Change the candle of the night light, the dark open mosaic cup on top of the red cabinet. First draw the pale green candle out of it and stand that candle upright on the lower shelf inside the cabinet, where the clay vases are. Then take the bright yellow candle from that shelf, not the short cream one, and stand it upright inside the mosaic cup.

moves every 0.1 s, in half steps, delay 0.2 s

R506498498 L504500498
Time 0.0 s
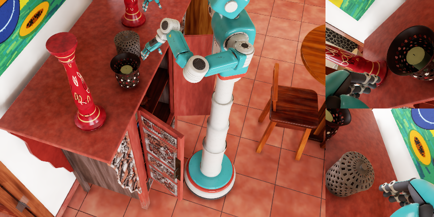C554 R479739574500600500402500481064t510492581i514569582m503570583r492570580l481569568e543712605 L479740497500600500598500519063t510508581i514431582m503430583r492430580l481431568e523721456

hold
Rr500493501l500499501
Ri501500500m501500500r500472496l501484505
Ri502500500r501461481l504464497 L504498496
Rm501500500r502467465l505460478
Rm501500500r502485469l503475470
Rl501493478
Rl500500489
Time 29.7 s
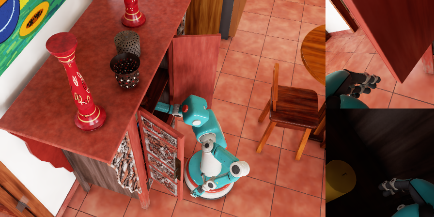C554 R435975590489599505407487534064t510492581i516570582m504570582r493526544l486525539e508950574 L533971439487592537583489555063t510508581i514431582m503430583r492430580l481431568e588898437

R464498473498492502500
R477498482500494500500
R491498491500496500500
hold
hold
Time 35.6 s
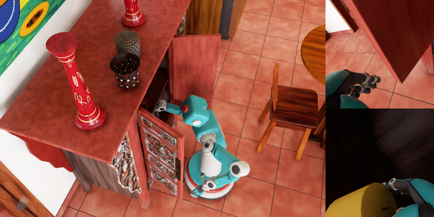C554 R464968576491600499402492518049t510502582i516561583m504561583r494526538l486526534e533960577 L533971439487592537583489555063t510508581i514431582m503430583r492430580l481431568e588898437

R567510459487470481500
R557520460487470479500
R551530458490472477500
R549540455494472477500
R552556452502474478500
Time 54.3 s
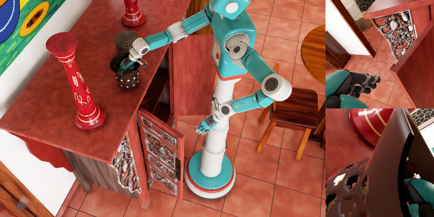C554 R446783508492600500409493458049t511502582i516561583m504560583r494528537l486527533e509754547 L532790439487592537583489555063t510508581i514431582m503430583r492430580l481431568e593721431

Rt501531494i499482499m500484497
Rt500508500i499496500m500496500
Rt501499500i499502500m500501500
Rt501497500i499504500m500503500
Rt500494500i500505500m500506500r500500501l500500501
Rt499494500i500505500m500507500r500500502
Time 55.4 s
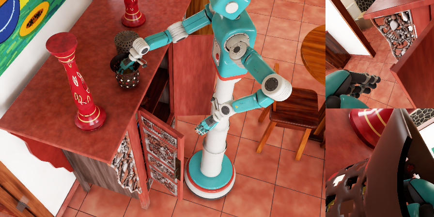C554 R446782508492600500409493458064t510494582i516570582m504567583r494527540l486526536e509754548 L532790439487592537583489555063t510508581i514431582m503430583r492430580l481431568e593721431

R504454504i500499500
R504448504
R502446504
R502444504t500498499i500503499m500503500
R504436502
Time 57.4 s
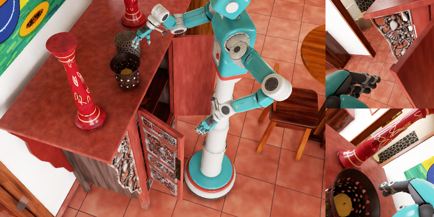C554 R467746518479597486418475448064t510492581i515570582m504569583r494527544l486526540e509754563 L532790439487592537583489555063t510508581i514431582m503430583r492430580l481431568e592721431

hold
hold
R502498504
hold
hold
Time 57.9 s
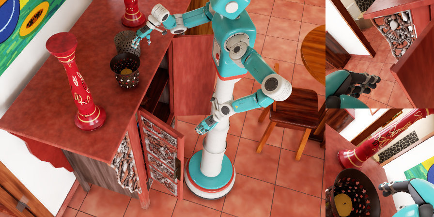C554 R467746518479597487418475448064t510492581i515570582m504569583r494527544l486526540e509754563 L532790439487592537583489555063t510508581i514431582m503430583r492430580l481431568e593721431

hold
hold
hold
hold
hold
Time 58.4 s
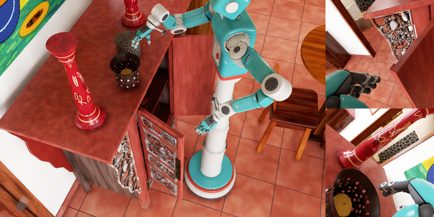C554 R467746518479597487418475448064t510492581i515570582m504569583r494527544l486526540e509754563 L532790439487592537583489555063t510508581i514431582m503430583r492430580l481431568e592721431

done
